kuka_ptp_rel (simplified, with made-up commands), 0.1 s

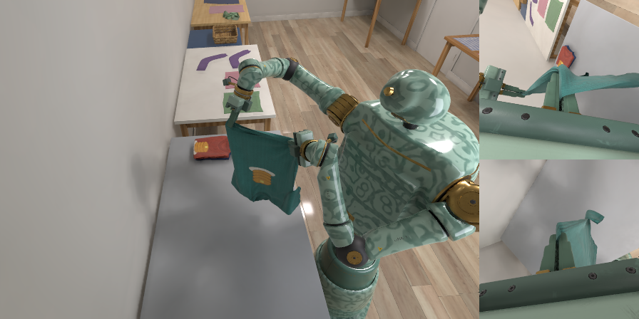R joints 148 83 -121 114 -120 106 -128, 415 -426 480, 41 1 -91, -75 -57 -34, 3. L joints 58 -12 -52 112 90 -96 -59, 270 -224 476, -9 -86 -51, 5 50 -86, 3. Torso joints 447. Base. Camera 731 382 1135, -28 -66 -70, -91 42 -4

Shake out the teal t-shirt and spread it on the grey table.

R: PTP_REL {A1 0.00, A2 0.46, A3 -0.41, A4 0.99, A5 -1.99, A6 -0.41, A7 -1.54}
R: GRIP(0.0)
L: PTP_REL {A1 0.42, A2 -0.34, A3 -2.07, A4 -0.18, A5 -2.59, A6 2.83, A7 2.11}
L: GRIP(0.2)
